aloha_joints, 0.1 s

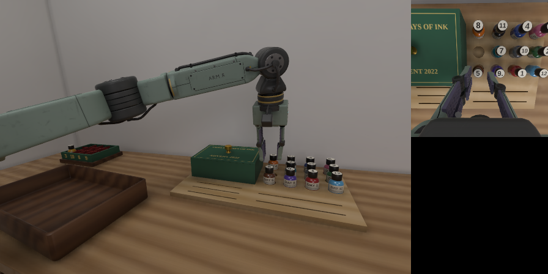R joints 15 102 87 54 -86 -95 -68, 760 -450 108, 21 0 -98, -2 -100 0, 33. Torso joints 613. Base. Camera 184 -497 293, 89 39 -23, 38 -92 -6
[0.266, 1.772, 1.514, 0.945, -1.505, -1.657, -1.183, 0.27, 0.613, 0.000, 0.000, 0.000]

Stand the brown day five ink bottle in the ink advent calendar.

[0.251, 1.749, 1.516, 0.973, -1.492, -1.640, -1.197, 0.27, 0.613, 0.000, 0.000, 0.000]
